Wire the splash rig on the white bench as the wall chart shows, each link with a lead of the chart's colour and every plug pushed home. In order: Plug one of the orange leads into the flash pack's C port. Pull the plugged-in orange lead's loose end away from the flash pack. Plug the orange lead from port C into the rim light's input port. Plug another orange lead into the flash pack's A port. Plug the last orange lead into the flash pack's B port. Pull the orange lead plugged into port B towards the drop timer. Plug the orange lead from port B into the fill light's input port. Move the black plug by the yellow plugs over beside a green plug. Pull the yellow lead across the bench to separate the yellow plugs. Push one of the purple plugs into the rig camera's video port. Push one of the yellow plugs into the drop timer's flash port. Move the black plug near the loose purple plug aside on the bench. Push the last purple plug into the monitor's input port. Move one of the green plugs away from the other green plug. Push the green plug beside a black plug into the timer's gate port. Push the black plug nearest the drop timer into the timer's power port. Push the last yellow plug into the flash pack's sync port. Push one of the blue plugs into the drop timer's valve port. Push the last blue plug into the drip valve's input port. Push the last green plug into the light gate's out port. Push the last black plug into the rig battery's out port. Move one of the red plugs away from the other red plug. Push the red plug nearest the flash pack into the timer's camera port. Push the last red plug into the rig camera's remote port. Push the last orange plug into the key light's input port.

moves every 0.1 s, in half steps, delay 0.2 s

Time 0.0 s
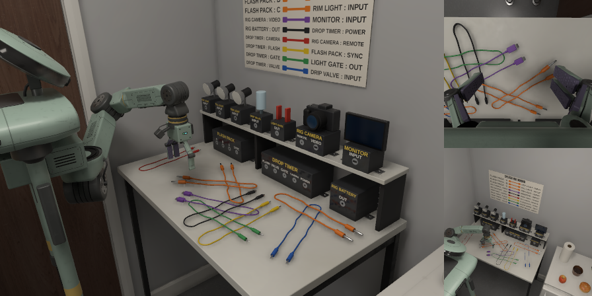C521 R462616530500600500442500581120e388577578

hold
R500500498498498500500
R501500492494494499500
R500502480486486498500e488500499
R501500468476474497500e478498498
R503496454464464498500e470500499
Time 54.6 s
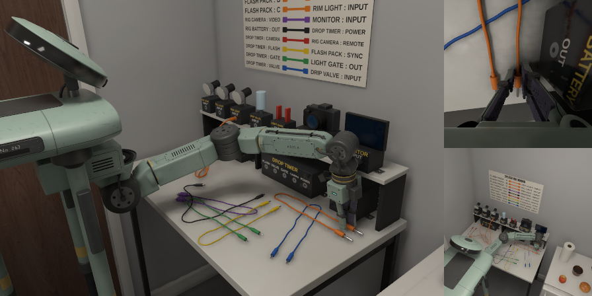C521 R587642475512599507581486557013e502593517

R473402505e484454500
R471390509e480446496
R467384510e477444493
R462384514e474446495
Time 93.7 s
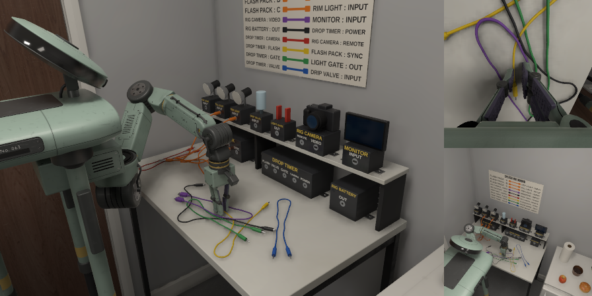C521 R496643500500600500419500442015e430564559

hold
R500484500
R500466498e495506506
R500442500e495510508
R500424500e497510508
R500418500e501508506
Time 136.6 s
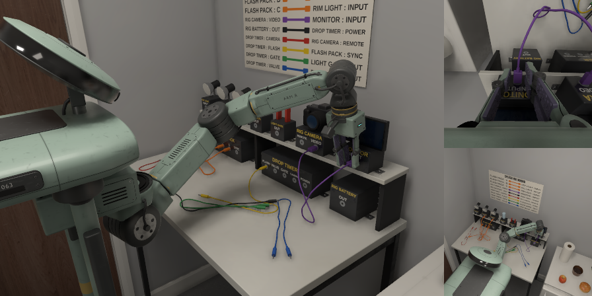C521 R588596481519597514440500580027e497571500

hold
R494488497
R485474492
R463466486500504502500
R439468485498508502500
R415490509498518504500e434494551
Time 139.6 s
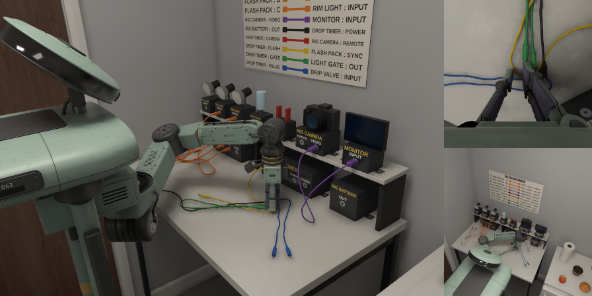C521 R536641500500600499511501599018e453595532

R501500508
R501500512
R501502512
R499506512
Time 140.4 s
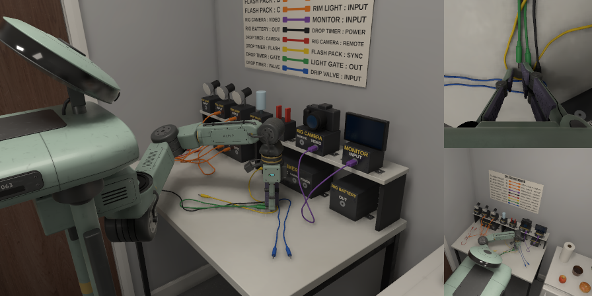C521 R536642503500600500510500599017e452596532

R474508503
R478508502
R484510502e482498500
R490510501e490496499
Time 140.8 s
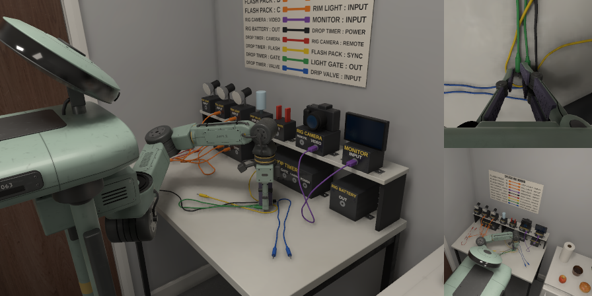C521 R530642504500600500510500599017e447597533

R496506502500500500500e494504501
Re500502500
hold
hold
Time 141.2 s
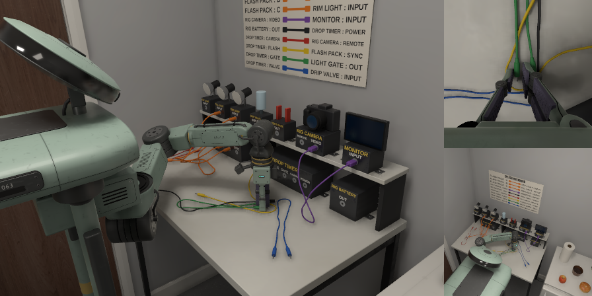C521 R529644504500600500510500599018e444597533

R500500500
hold
R500500500500500500482
hold
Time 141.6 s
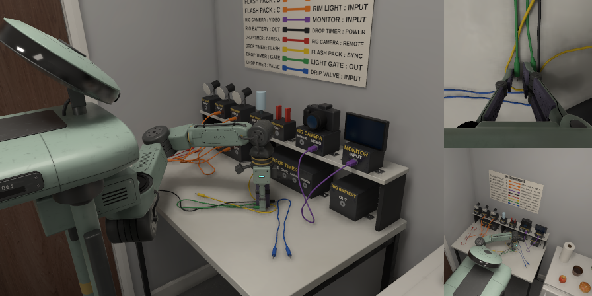C521 R529644504500600500510500599018e444597533

R500502500
hold
hold
hold
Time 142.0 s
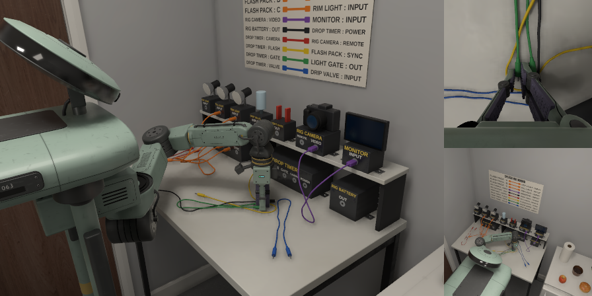C521 R529644504500600500510500599011e444597533

hold
hold
hold
hold
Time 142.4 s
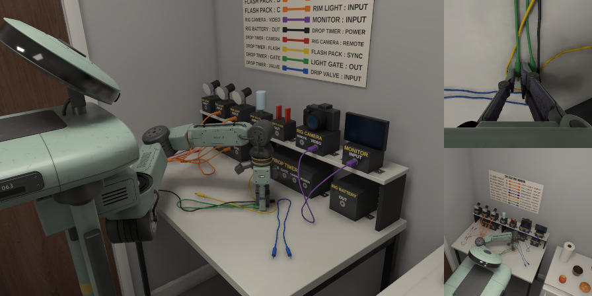C521 R529644504500600500510500599010e444597533

R498488498
R496472496500504500500
R492458485500512500500
R487452470500520500500
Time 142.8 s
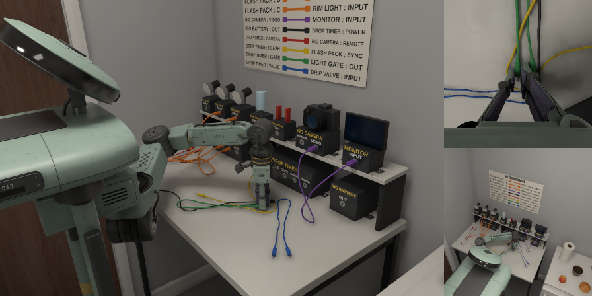C521 R528642504500600500511500599010e444597533

R481460450500528500500e501468492
R477476431500534502500e497452488
R474490425500536502500e501466490
R470500424498536500500e506492497
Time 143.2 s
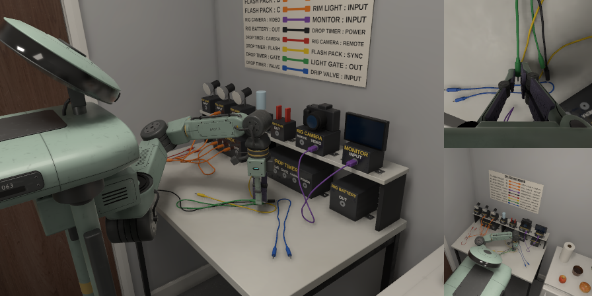C521 R525633495500600500528500596010e444592531

R464510426498536500500e506506503
R461516431498536500500
R461526433498536502500
R464532440500534502500
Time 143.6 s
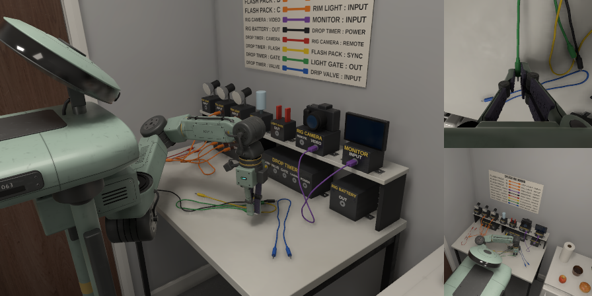C521 R518634479501600501553499585010e445588530

R474534459500526500500
R484530478498516500500
R493524489498508502500e502510502
R498516496
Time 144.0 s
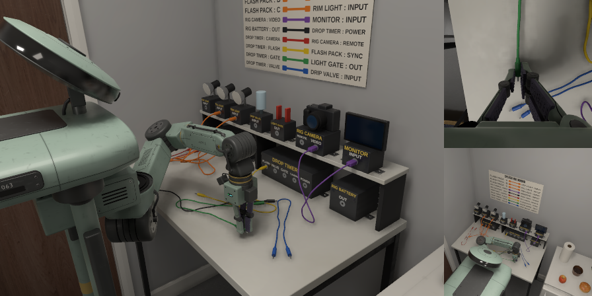C521 R511640468500600501571499571010e448592531

R500508498
R500504500
R500502500
hold
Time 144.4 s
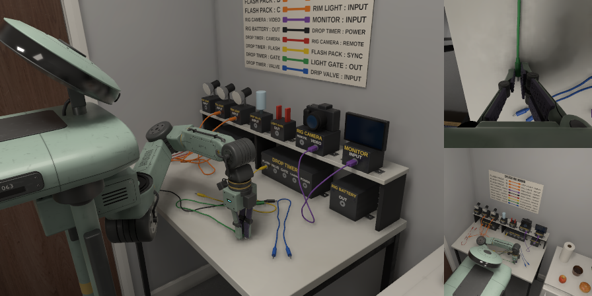C521 R511643467500600500572500569010e449594532

hold
R500500500500500500512
hold
hold
hold
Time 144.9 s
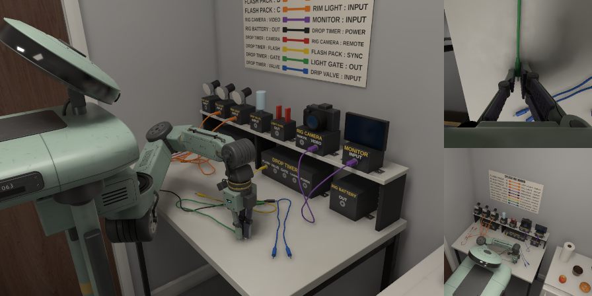C521 R511644467500600500572500569011e449594532

hold
hold
hold
R500484500
R500466502500498500500
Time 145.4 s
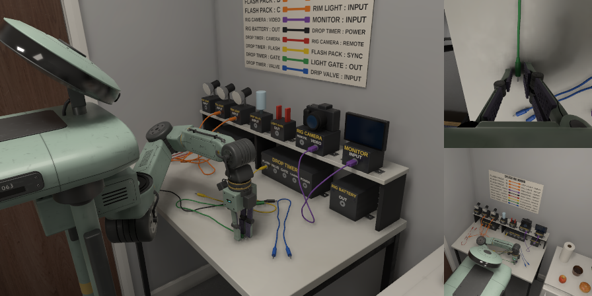C521 R511644467500600500572500569022e449594532

R503444510500488500500
R507430525500474500500e479458490
R516434558500460500500
R523452589500450500500
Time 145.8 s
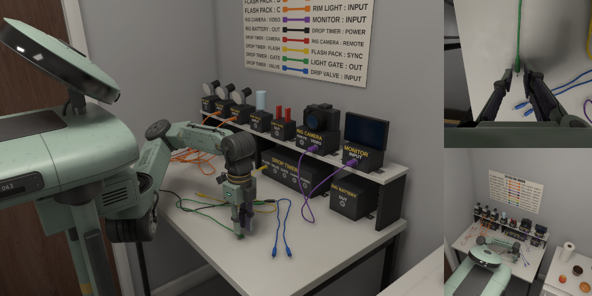C521 R511637468500600500569500572022e448591531

R526480611500444500500
R527506618500444500500e460502500
R528528614502444500500e472506501
R529540606502444500500e482508502
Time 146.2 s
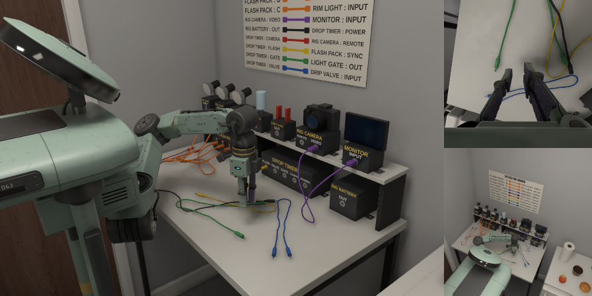C521 R515626486500600499540501592022e439586530

R522548579502450500500e488510503
R513550550502458498500e492512503
R505542525502472498500
R501530508502488500500
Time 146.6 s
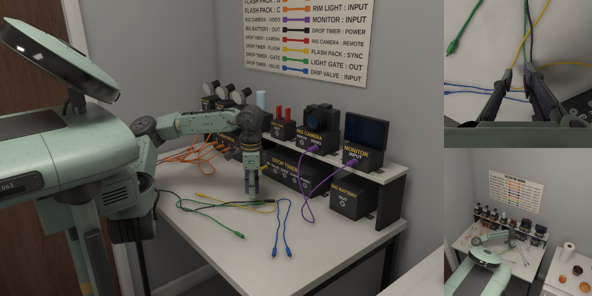C521 R521634507499600499500501600022e435588530

R500518500502496500500
R500510500
R500508500
R500508498
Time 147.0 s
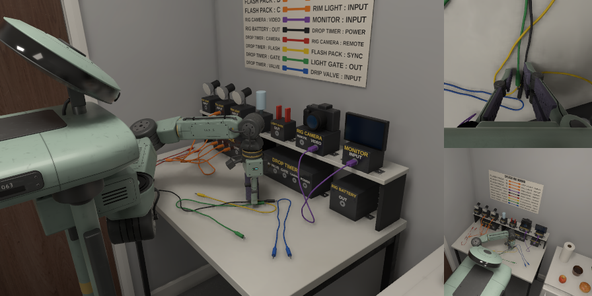C521 R522640511500600500486500599022e434590531

R501506494
R501502490
R502500486500504500500
R504500484500508500500
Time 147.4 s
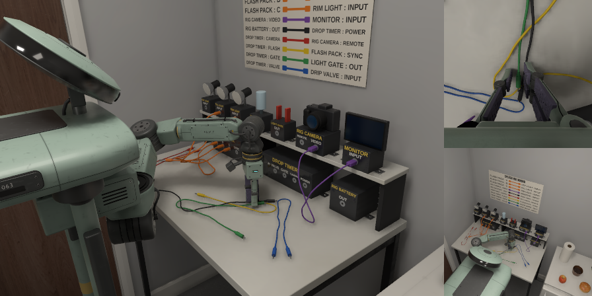C521 R522642510500600500486500599022e434591531

R506502483500512500500
R506504481500514500500
R506504485500512500500
R505504492500508500500
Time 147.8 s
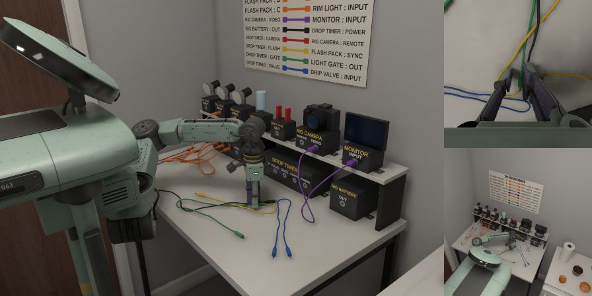C521 R522642507500600500492500600022e436591531

R504502500498504500500
R504502504
hold
hold
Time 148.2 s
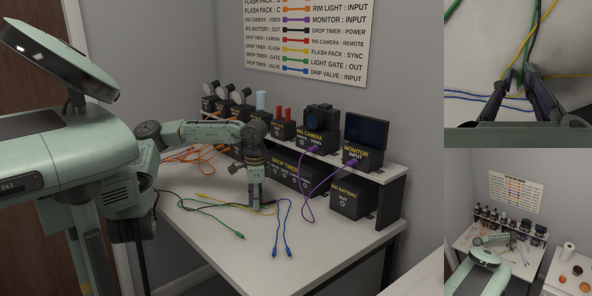C521 R523643505500600500498500600022e438592531

R500500500
hold
R500500500500502500489
R500500502500510498500e494498499
R500502504500518496478
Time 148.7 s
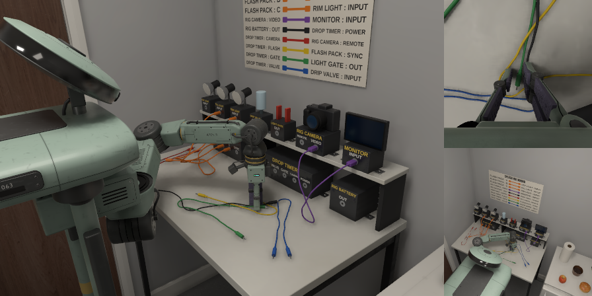C521 R524643505500600500498500600022e438592532

R500502504500522496500
R500502504500520498500
R500502504500512498500
hold
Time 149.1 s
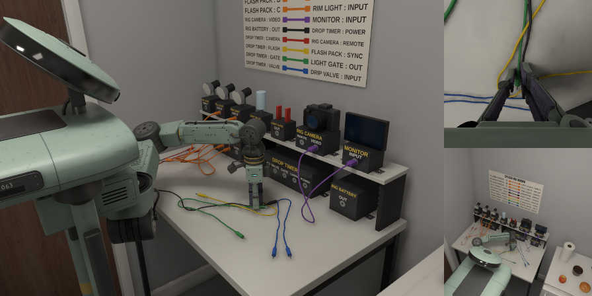C521 R524643506502600500510500600010e436593532

hold
hold
R500502500500500502533
hold
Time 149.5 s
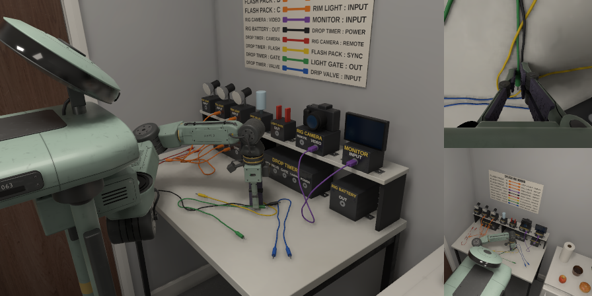C521 R524643506503600500515500599009e436594532

hold
hold
hold
hold
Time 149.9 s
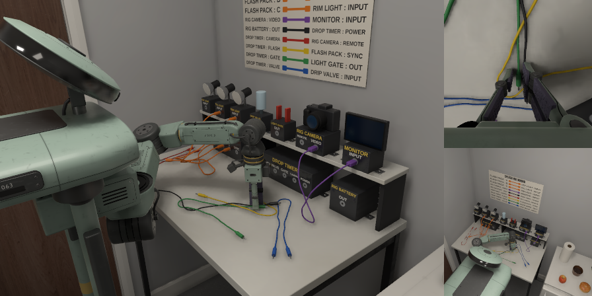C521 R523643506502600499515500599022e436594532

hold
hold
hold
R502502504
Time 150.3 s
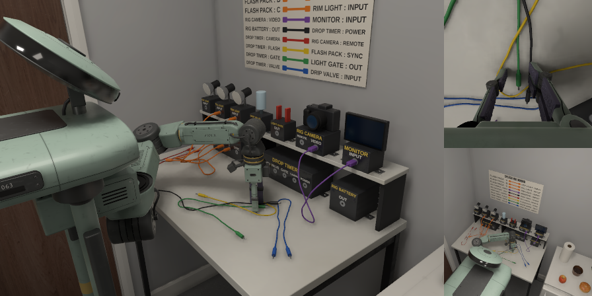C521 R523643506502600500515500599042e436594532

R501502506
R501502508
R501504508
R501504510
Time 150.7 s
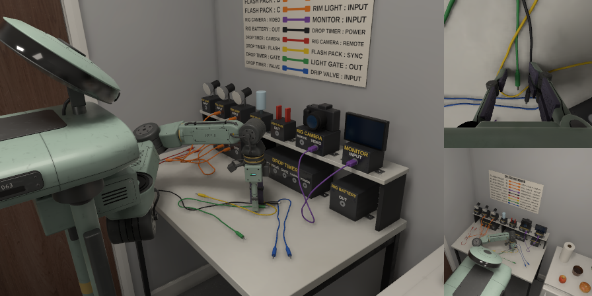C521 R524643507502600500515500599042e436594532

R501504510
R501502508
R502500504
R500494500
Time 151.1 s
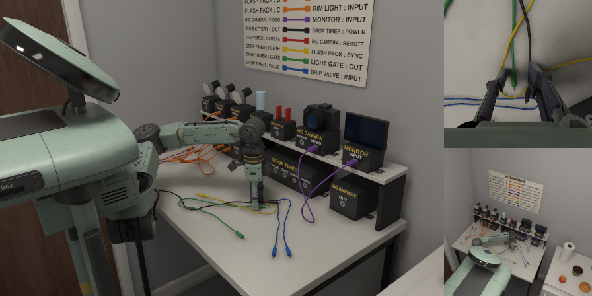C521 R524643509502600500515500599041e436595532

R500490496500500498480
R499490490
R498494486
R498498486
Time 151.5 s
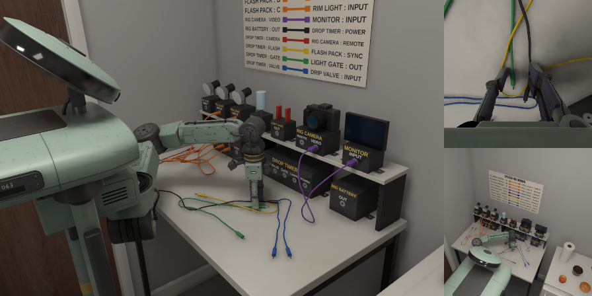C521 R524642509503600500515500599042e436594532

R499500488
hold
R500500498
hold
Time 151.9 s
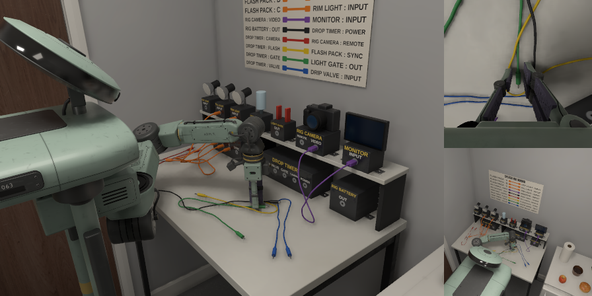C521 R523641506503600500515500599022e436594532

hold
R500504502498498496496e488500499
R501508506499496490500
R501506510
R501504508
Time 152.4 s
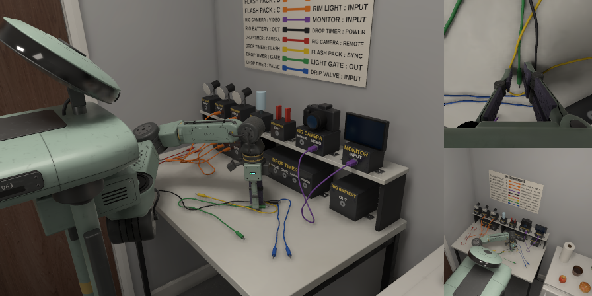C521 R524642506504600499515500599022e435594532

R502506504
R500506502
hold
hold
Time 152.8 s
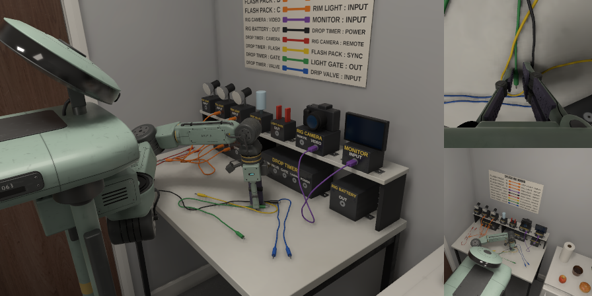C521 R524643507508600499513500599018e433595532

R500500500500500500482
hold
R500502500
hold
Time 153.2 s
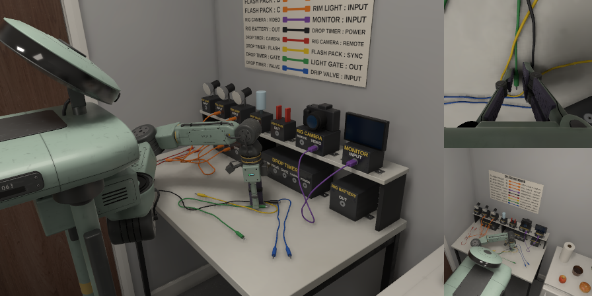C521 R524643507508600499513500599015e433596532

hold
hold
hold
hold
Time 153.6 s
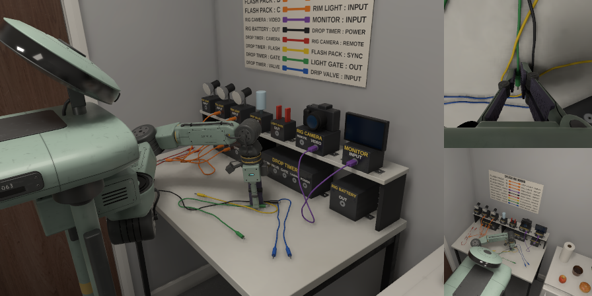C521 R524643508508600499513500599010e433596532

hold
hold
R504486502
R507470507500496500500
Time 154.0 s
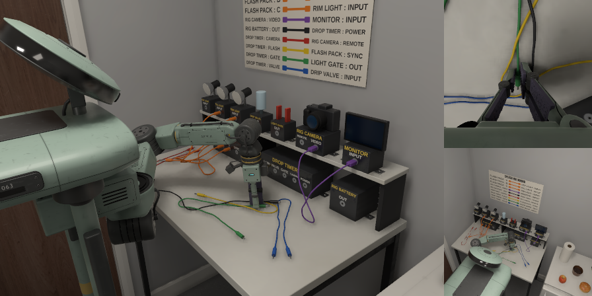C521 R524643508508600499513500599009e433596532

R512456521500484500500
R520452538500470500500
R526464555500452500500e513466491
R529480566500438500500e515468492
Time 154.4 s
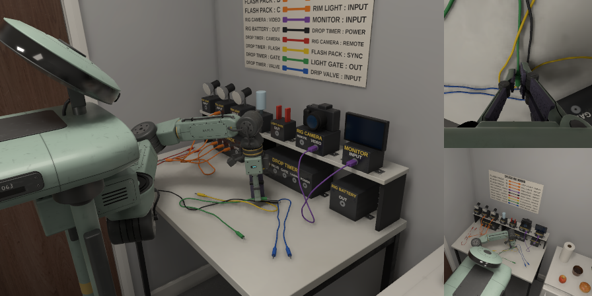C521 R526636511508600500505500600009e434593532

R533490566500434498500e525474493
R537494566502436498500e533478494
R540500559502450500500e537490496
R541506553502466500500e540498498
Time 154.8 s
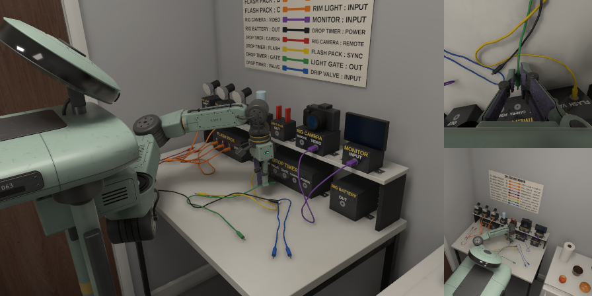C521 R533632525507600502461500592009e439587530

R532510536502484498500e528504501
R520510520e516506502
R511508509e508504501
R506506505
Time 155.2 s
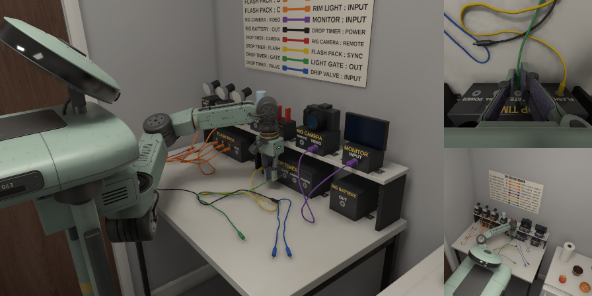C521 R540633535506600504442500581009e447586529

hold
hold
hold
R504500502500498500500
R508500503
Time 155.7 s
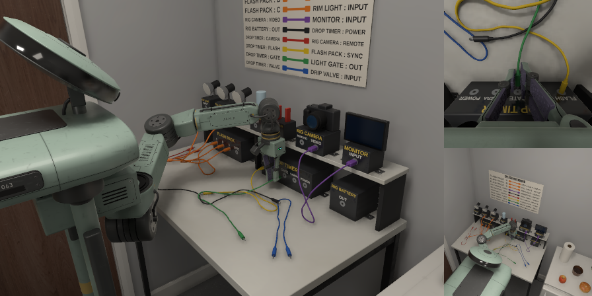C521 R541634536506600505442500581009e448586530

R510502505
R510500505
R510500505503500494500
R509500507507500489500
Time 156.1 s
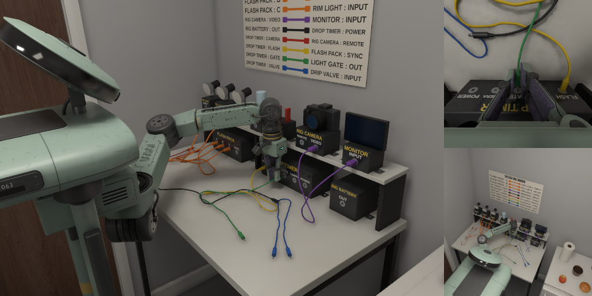C521 R543634536506600505441500581009e449587530

R511500507509500487500
R515500510509500487500
R515498510507500491500
R519498512
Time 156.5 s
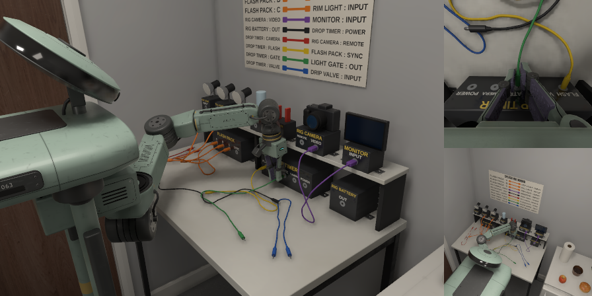C521 R544635537512599509441500581009e448587530

R517500512503500494500
R510500505
R504500502502500496500
R498500498500500498500
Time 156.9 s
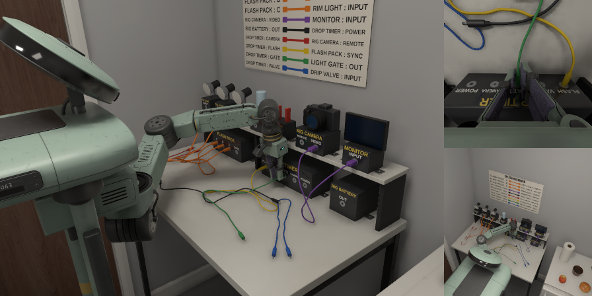C521 R545634538514599510441500581009e448588530

hold
R498500498
hold
hold
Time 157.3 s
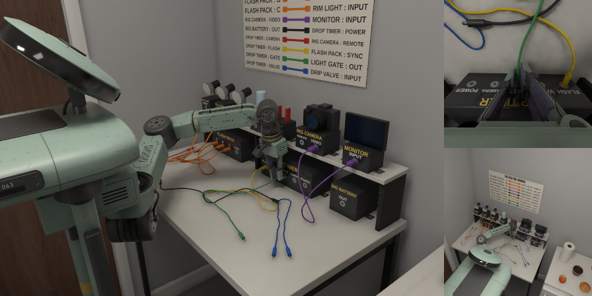C521 R545635538515598510441500581009e447588530

R500500498502500500512
R500500500502500498500e496492498
hold
hold
R500500500
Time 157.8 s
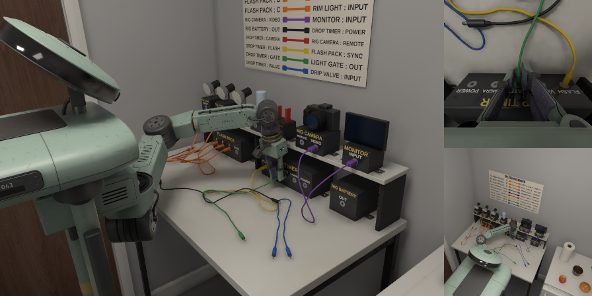C521 R545635538515598512441500581017e446587530

hold
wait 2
R494486495
R487474491
R477468485500506500500
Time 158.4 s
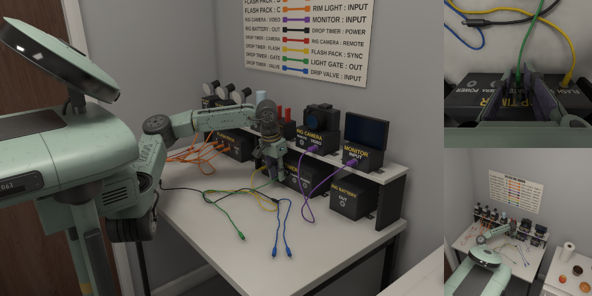C521 R545634538516598511441500581022e446587530

R472470479500516502500
R473476471498538504500
R480482464495560508500e490504501
R488486459497572510500e504508502
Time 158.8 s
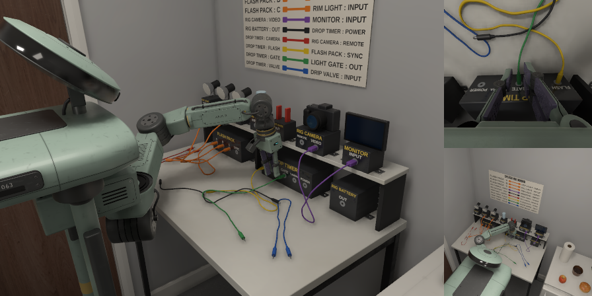C521 R540628534516598510449500586022e442585529

R495490453499578510500e518512504
R499500452499580510500e524516505
R501510456501582510500e530520505
R502524464503582510500e529528507
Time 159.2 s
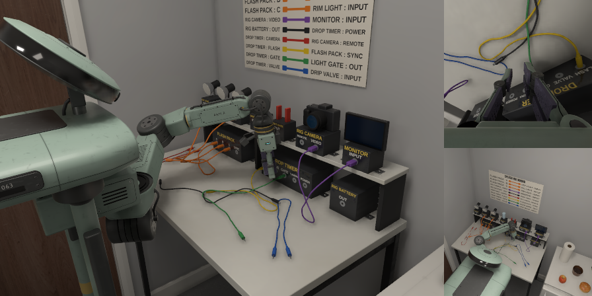C521 R538625524512599500502499600022e442587530

R501536472503582508500e525528507
R500544482503576506500e519530506
R499546492503564506500e515530506
R500538496504540504500
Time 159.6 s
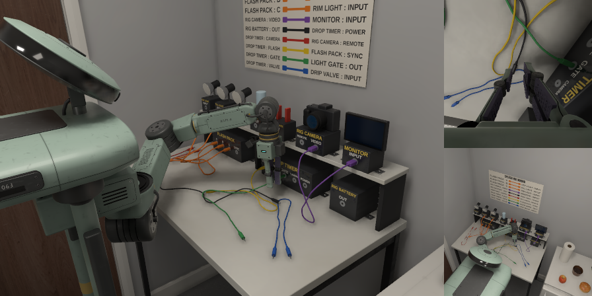C521 R538631517504600497560500580022e448592531

R500528500502518502500
R500516500
R500508500
hold
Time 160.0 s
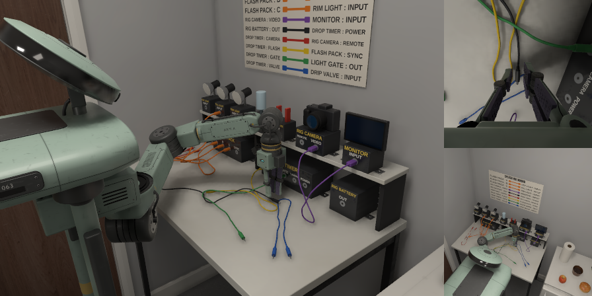C521 R538638516501600498578501562022e450597532

hold
R500500502
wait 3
R502508500493504493496
R502514500487508489500
